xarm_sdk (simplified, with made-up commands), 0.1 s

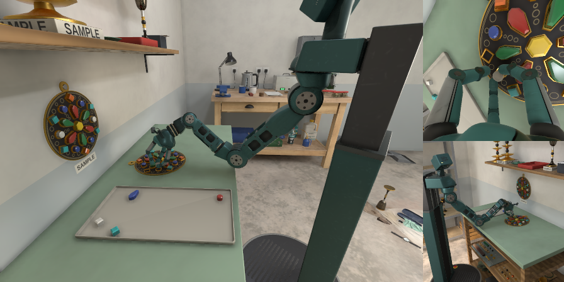R 547 344 43, 18 40 -90, -35 -82 -44, 20, tips 0 -16 150, 17 10 152, -17 10 152. Base. Camera -153 714 478, 63 -66 -40, -72 -69 0
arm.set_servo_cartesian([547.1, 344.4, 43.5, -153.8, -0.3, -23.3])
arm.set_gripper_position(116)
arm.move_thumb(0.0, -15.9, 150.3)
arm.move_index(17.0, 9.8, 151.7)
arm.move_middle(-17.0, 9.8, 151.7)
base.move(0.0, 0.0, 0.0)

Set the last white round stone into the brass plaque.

arm.set_servo_cartesian([547.1, 344.4, 36.4, -153.8, -0.3, -23.8])
arm.set_gripper_position(31)
arm.move_thumb(0.0, -16.6, 150.2)
arm.move_index(11.4, 7.1, 149.5)
arm.move_middle(-11.4, 7.0, 149.5)
base.move(-0.2, 0.0, 0.0)
